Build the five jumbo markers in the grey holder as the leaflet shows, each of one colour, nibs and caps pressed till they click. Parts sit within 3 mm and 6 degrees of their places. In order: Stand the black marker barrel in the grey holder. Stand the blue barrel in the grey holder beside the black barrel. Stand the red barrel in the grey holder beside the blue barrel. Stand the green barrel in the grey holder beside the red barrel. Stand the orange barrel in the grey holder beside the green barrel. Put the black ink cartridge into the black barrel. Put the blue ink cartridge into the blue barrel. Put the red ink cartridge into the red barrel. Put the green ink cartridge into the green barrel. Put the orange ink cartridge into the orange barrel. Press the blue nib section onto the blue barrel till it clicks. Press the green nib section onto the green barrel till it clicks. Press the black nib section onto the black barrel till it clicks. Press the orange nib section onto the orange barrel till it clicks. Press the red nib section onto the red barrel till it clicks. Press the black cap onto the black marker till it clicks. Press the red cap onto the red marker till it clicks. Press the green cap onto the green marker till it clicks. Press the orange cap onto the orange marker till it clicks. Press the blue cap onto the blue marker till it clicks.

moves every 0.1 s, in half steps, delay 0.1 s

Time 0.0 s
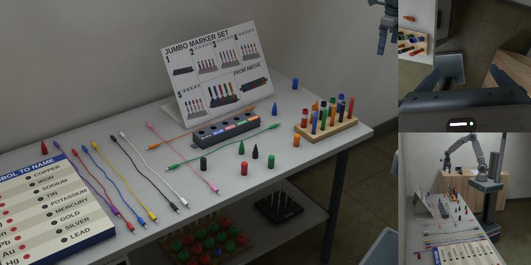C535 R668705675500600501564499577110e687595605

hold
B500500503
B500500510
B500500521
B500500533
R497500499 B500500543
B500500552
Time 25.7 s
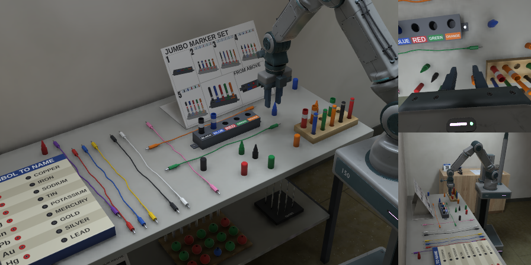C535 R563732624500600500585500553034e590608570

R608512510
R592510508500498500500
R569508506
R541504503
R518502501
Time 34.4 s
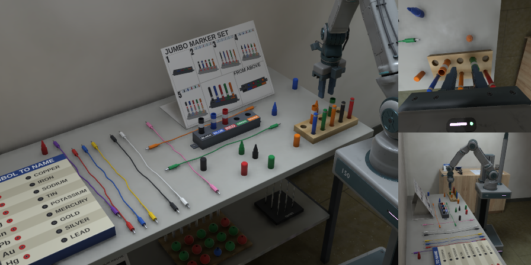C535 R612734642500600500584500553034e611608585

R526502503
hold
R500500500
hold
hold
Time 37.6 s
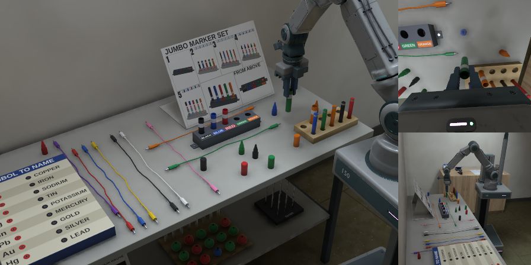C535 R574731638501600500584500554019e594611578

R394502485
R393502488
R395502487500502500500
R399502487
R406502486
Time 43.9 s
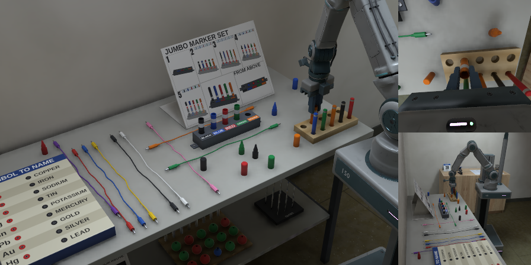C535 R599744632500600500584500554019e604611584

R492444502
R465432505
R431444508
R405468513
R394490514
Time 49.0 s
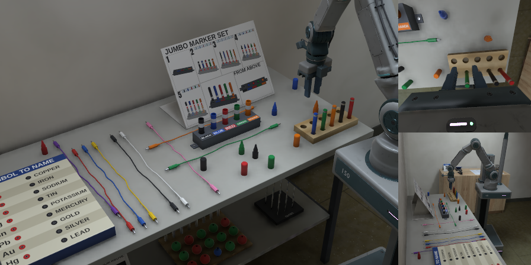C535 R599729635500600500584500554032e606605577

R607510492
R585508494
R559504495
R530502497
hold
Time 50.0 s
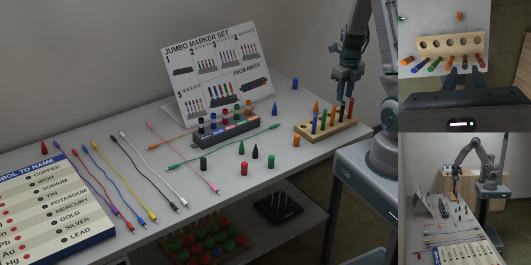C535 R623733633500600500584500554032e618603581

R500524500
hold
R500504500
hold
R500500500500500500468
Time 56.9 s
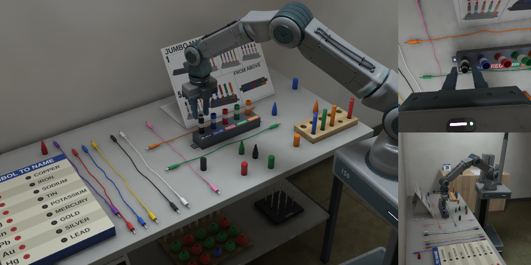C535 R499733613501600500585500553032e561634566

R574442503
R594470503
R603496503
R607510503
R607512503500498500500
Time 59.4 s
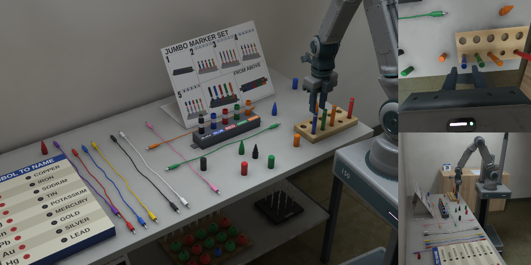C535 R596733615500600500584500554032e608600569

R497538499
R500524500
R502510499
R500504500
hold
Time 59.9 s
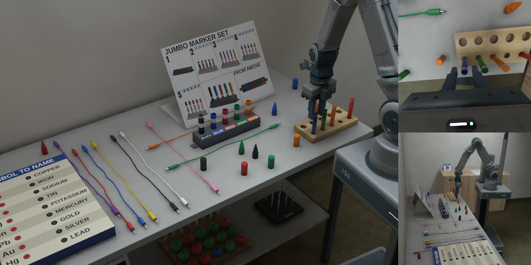C535 R596739615500600500584500554032e606603574

R500500500500500500468
hold
hold
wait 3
R498474501
R494448501
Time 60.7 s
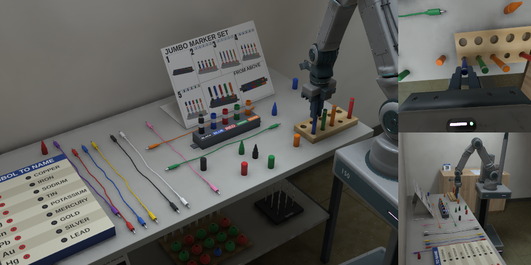C535 R596739615500600500584500554013e606603574

R467434500
R436442501
R409460504
R399474505e468506493
R394482505
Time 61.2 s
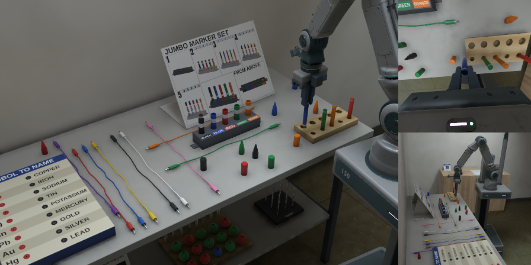C535 R585726616500600500584500554013e606598564

R394482505
R393484503
R393484503
R394484505
R394482505
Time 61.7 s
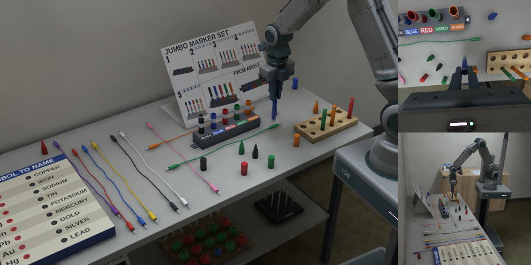C535 R555721617501600500584500554013e592604564

R394482505
R393482503
R394484505
R394482505
R398484503
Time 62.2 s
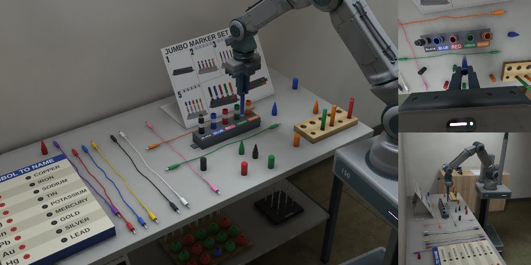C535 R531717619501600500584500554013e582611565

R405484504
R427488503
R448492502
R476496500
R491498500
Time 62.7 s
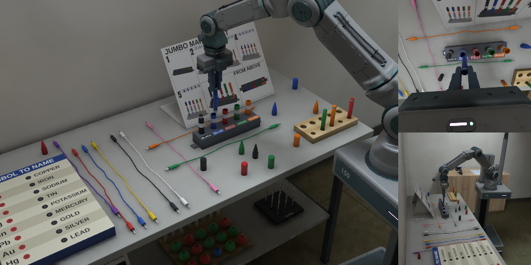C535 R510713620500600500584500554013e572621566

hold
hold
hold
R501508502
R503518503
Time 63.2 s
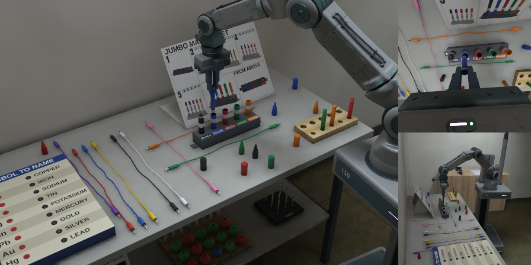C535 R509713620500600500584500554013e571621567

R503522503
R501524502
R500534500
R500552500
R500566500
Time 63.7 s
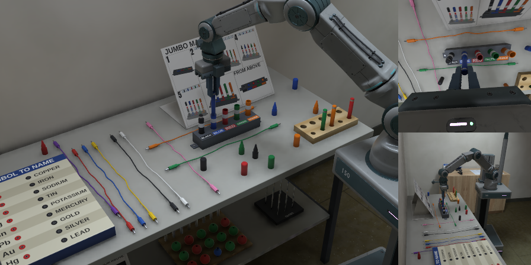C535 R509722621500600500584500554013e569625568

R500572500
R502564499
R500550500
R500532500
R500520500
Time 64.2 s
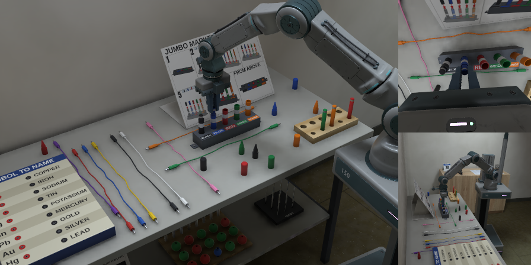C535 R509735621500600500584500554013e566630570

R500508500
hold
hold
R500502500500502500519
hold
hold
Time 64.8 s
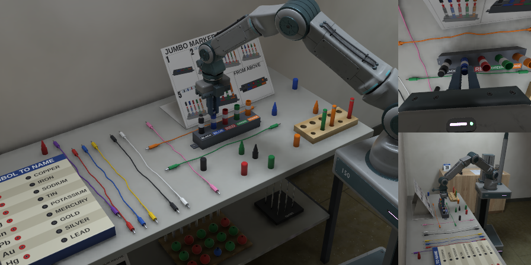C535 R509737621500600500584500554022e565631571

hold
R502480499
R503448501
R520424504
R547422507
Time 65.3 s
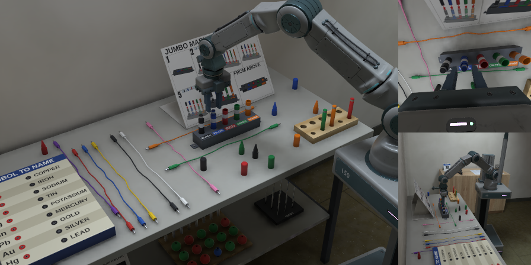C535 R510731621500600500585500553032e566629570

R576444511
R595472515
R605496518
R610506518
R610510518
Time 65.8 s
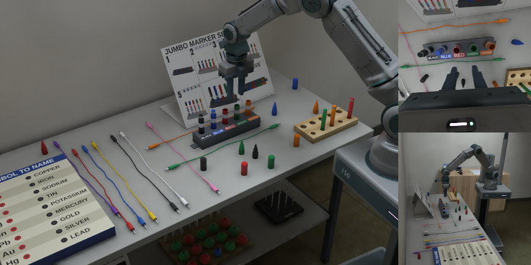C535 R531722624500600500585500553032e579615568

R610510518
R610510518
R610510518
R610510518
R610510518
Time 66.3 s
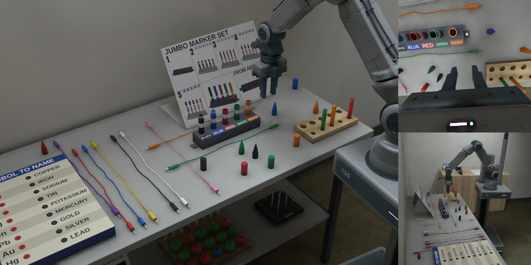C535 R559725628500600500585500553032e591608570

R610510518500498500500
R610512518e551488520
R608512518e551490520
R608510518e549492519
R608510518e546494518
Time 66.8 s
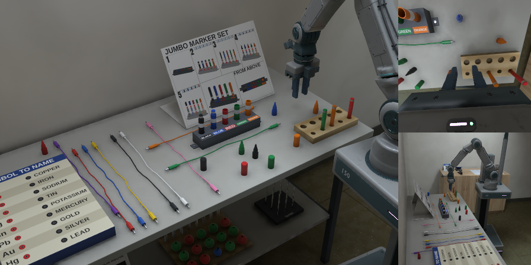C535 R587728632500600500584500554032e604604575

R610510518e547496520
R610512518e548498522
R608510518
R607510517
R602510517
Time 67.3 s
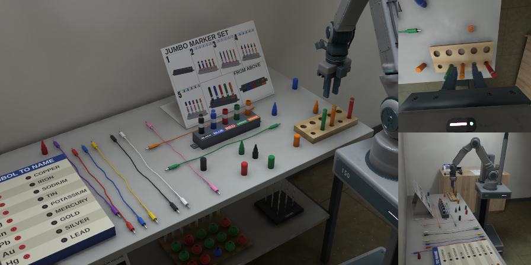C535 R615730636500600500584500554032e616603580

R588510514
R567506511
R541504508
hold
hold
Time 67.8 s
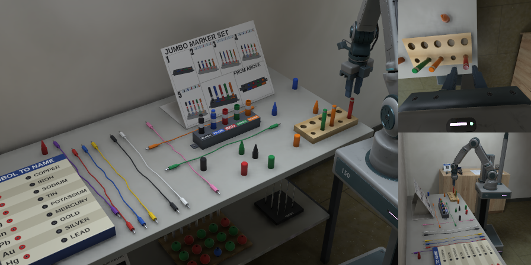C535 R632732639500600500584500554032e625604584

hold
hold
hold
R502518499
R504534500
R504536500
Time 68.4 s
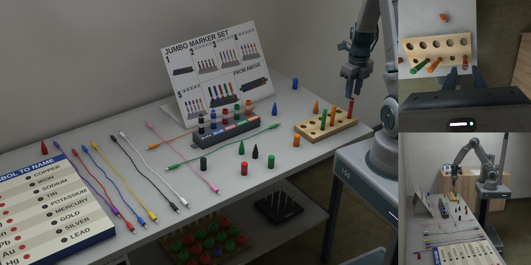C535 R633734638500600500584500554032e626605585

R500524500
R499512498
hold
hold
R500500500500500500468
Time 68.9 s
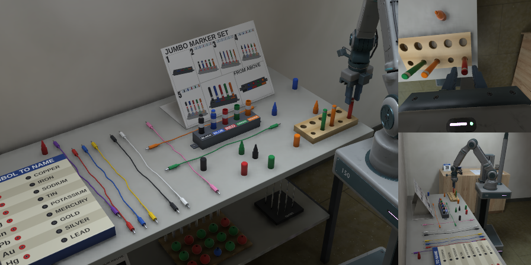C535 R633739639500600500584500554032e626608589

hold
hold
hold
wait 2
R498470501
R493442499
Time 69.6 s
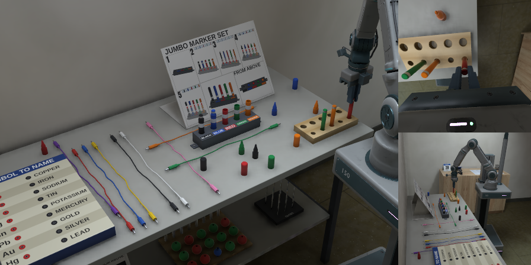C535 R633737639500600500584500554013e626607588

R470422496
R443426491
R416446490
R399470487
R390486487
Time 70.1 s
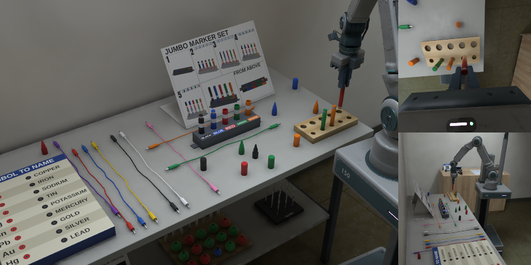C535 R620722637500600500584500554013e622600577

R389490488
R389490488
R389490485
R388490486
R389490485
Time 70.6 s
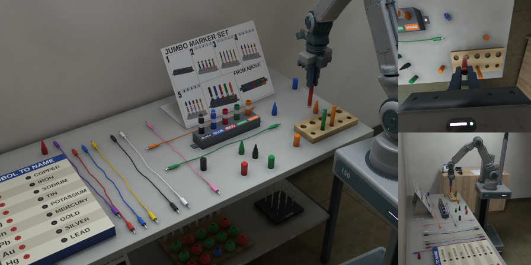C535 R592720634500600500584500554013e610600572

R389490488
R390490487
R390490487e459518497
R390490487e457520498
R389488488500500500500e453524499
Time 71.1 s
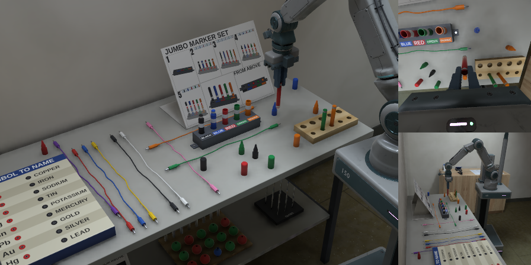C535 R564717631500600500584500554013e599604571

R388490486
R388490486
R390490487
R393490488
R399492487
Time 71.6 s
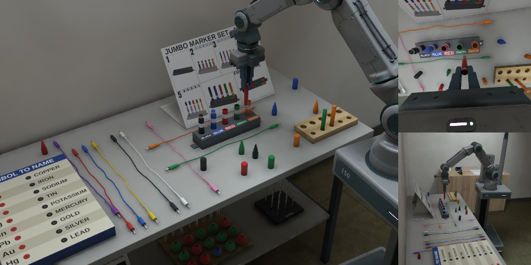C535 R535714628501600500584500554013e586611570

R418494489
R444494493
R472496497
hold
hold
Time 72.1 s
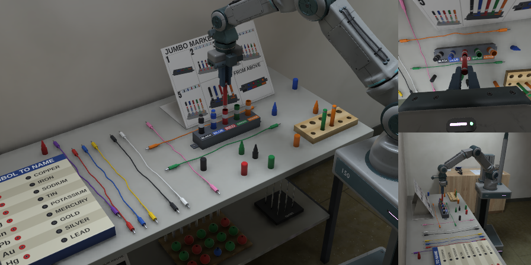C535 R520713627500600500584500554013e577618570

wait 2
R501508502
R502518504
R501522502
R500524500
R500534500
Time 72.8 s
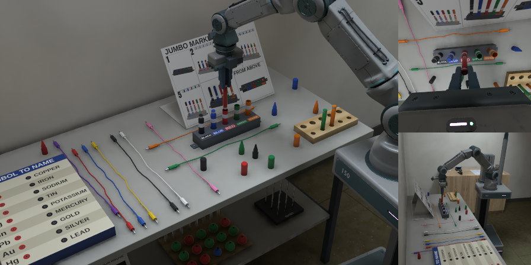C535 R520716627500600500584500554013e576619571

R500550500
R500566500
R500572500
R502564499
R502550499
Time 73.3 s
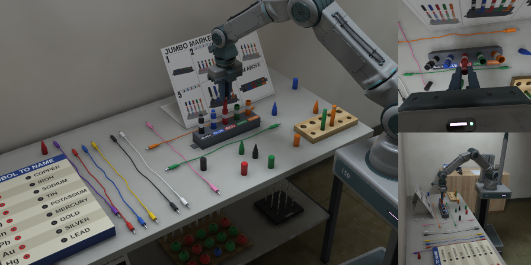C535 R520729627500600500584500554013e573625574

R502532499500502500500
R500520500
hold
hold
hold
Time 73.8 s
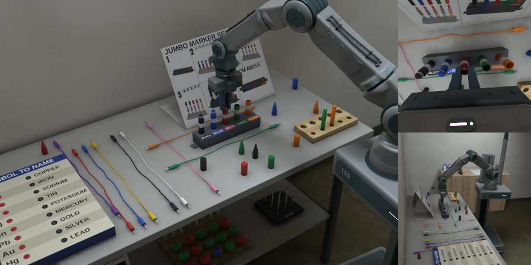C535 R520737627500600500585500553013e571628575

R500500500500500500519
hold
hold
hold
R500494500
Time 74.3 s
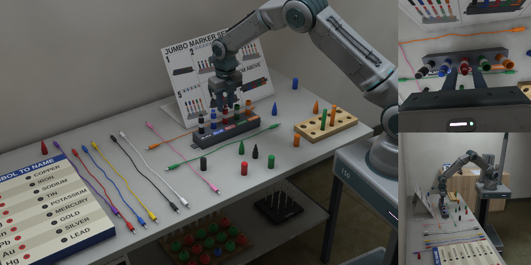C535 R520737627500600500585500553032e571628575

R500468500
R506438499
R530424499
R558432497
R584458496
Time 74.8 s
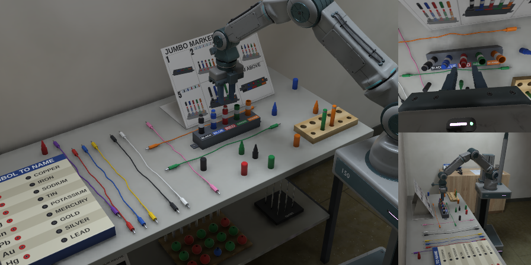C535 R522727627500600500585500553032e574622573

R599486494
R607506492
R607512492
R605514493
R606514495
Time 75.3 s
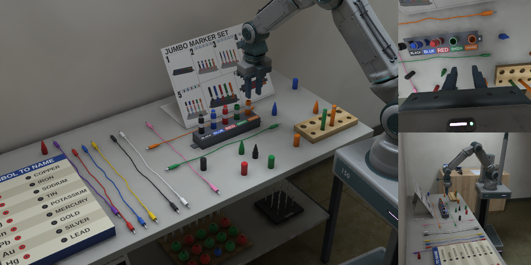C535 R546723625500600500585500553032e588610570

R606514495
R606514495
R605516493
R605516493500498500500
R605514493
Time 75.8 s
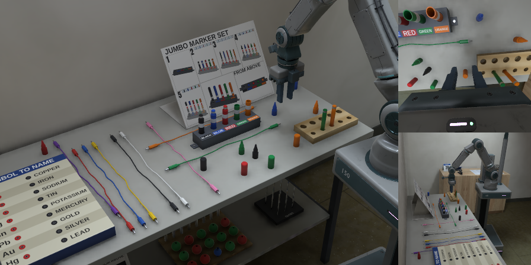C535 R573727624500600500585500553032e600603570

R605514493e552486511
R601514495
R595514496
R573510495
R551506496
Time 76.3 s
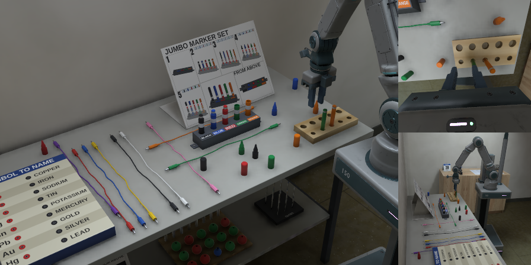C535 R599731622500600500584500554032e612600573

R525504497
R509502500
hold
hold
R498518501
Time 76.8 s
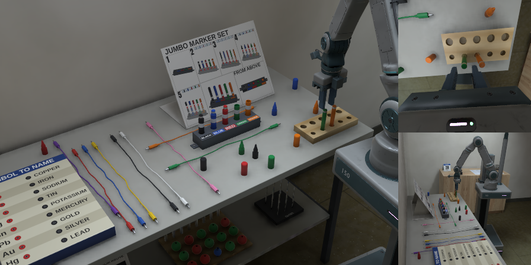C535 R606732621500600500584500554032e615600573

R498534501
R498536501
R500524500
R499512498
hold
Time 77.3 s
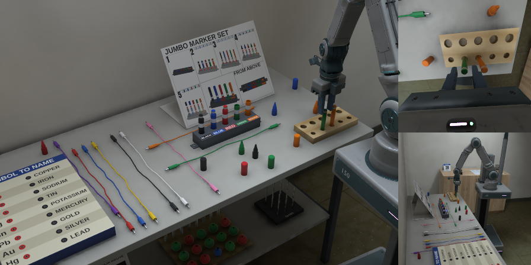C535 R605738621500600500584500554032e613603578

hold
R500498500500500500468
hold
hold
hold
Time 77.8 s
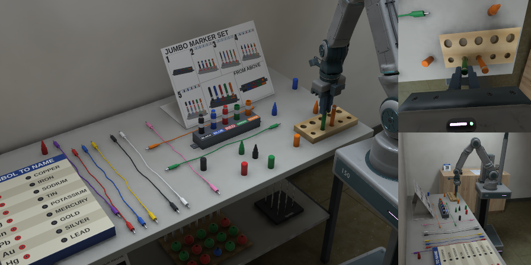C535 R605739621500600500584500554013e613603578

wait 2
R500474500
R494446501
R471428504
R444432508
R418450514
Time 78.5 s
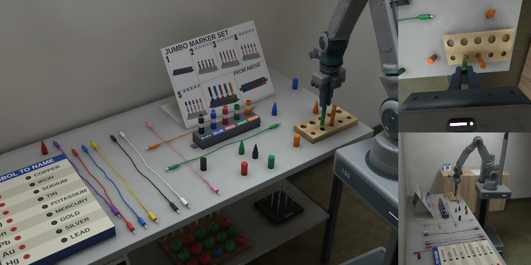C535 R603730622500600500584500554013e614599572

R401470515
R395482516
R393484516
R395482516
R395482516
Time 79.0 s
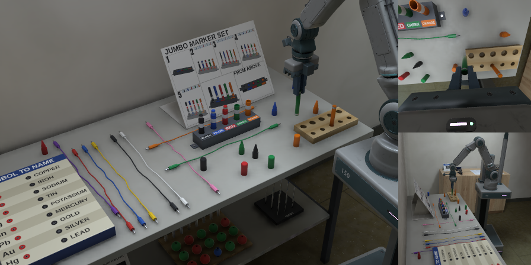C535 R579721626501600500584500554013e605600569

R395484516
R395484516
R395482516
R395482516
R397484517
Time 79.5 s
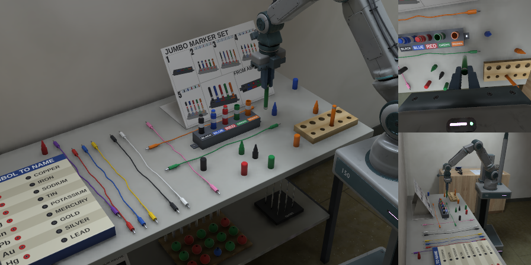C535 R553717630500600500584500554013e593607571

R404486516
R426488512
R450492506
R475494503
hold
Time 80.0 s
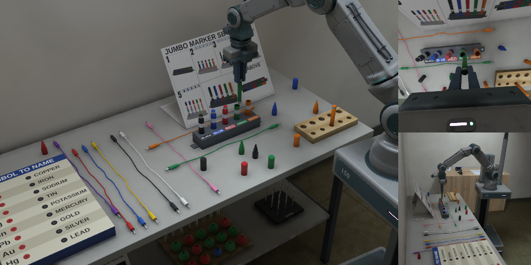C535 R532713634500600499584500554013e582615573

R500500500500502500500
hold
hold
R501508502
R501516502e501506511
